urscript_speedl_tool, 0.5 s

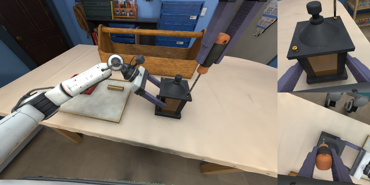R 187 115 237, 0 100 0, -100 0 -1, 33. L 117 333 295, 80 57 -16, -20 0 -98, 102. Base. Camera 417, 0 72 69, 100 0 0

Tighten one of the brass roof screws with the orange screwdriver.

speedl(in_tool([0.001, -0.001, 0.016, 0.00, -0.01, 0.78]), a=5) # right
rq_move(255) # right
speedl(in_tool([0.000, 0.000, 0.000, 0.00, 0.00, 0.00]), a=5) # left
rq_move(80) # left
set_base([0.000, 0.000, 0.000])
